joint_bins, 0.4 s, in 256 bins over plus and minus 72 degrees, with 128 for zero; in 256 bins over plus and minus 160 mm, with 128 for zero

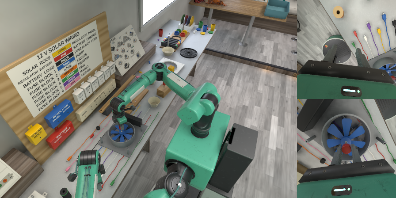R joints 95 25 -96 104 93 -85 -162, 536 -42 122, 0 0 -100, -87 49 0, 26. L joints 114 75 -101 131 102 -95 -74, 408 335 208, 0 1 -100, 76 -65 -1, 56. Torso joints 598. Base. Camera 14 584 1160, 33 -63 -70, -88 -47 1

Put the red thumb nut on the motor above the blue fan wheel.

126 128 127 128 126 129 128 38 128 128 128 128 128 128 128 131 128 128 128 128
